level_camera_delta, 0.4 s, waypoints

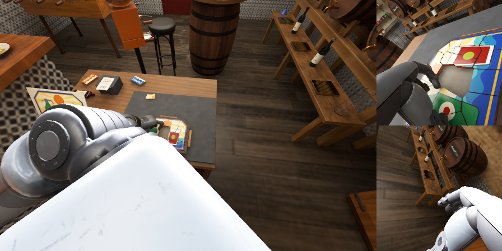R 532 168 107, 0 100 0, 73 0 68, 96, tips 17 -13 122, 29 106 123, 6 107 125, -18 107 121. L -185 658 382, 2 100 2, -71 3 -70, 29, tips 17 -15 108, 27 -77 109, 6 -45 64, -14 -43 56. Base. Head 47 57. Camera 1513, 0 84 54, 100 0 0

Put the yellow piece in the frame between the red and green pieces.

R501500500 L499491499499501500501t500502500i500499500m500501509r500502507 B500500500 E500500
